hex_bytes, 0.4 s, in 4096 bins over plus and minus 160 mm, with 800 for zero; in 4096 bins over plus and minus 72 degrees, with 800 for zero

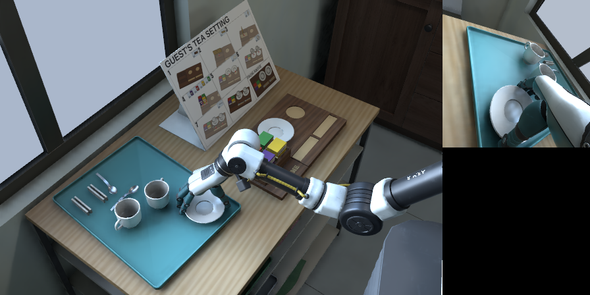R -60 1043 772, -2 100 -5, -99 -2 -15, 96, tips 15 -15 122, 21 108 123, 4 107 125, -13 105 122, -27 97 106. Base. Camera 1061, -1 72 69, 100 1 0

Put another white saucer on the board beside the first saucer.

8008008008008008000CB8018528188017C28188017F78028017D98037FB8377F2800800800
